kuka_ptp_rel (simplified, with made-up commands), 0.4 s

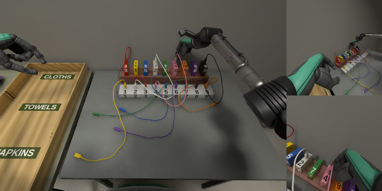R joints 64 19 -41 43 53 -51 9, 718 -183 146, 3 27 -96, 100 5 5, 7, tips 16 32 125, 16 63 126, 7 45 63, -10 42 57, -22 41 51. L joints 6 46 27 113 93 -83 -1, 423 312 325, 3 -57 -82, -91 33 -26, 13, tips 15 -27 124, 15 -67 126, 6 -44 74, -10 -40 66, -22 -39 60. Torso joints 329. Base. Head 0 48. Camera 100 0 580, 63 0 -77, 0 -100 0

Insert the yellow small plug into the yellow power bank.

R: PTP_REL {A1 -0.04, A2 10.23, A3 0.05, A4 18.01, A5 3.53, A6 -10.10, A7 6.56}
R: GRIP(12.7)
R: SET_thumb({thumb_x -1.3, thumb_y -0.7, thumb_z 0.0})
R: SET_index({index_x -1.1, index_y -0.2, index_z 0.0})
R: SET_middle({middle_x -1.0, middle_y -1.9, middle_z 7.9})
R: SET_ring({ring_x 0.2, ring_y -2.4, ring_z 7.7})
R: SET_little({little_x 1.0, little_y -1.3, little_z 4.2})
L: PTP_REL {A1 0.07, A2 0.06, A3 0.01, A4 0.07, A5 0.03, A6 -0.02, A7 0.11}
L: GRIP(12.8)
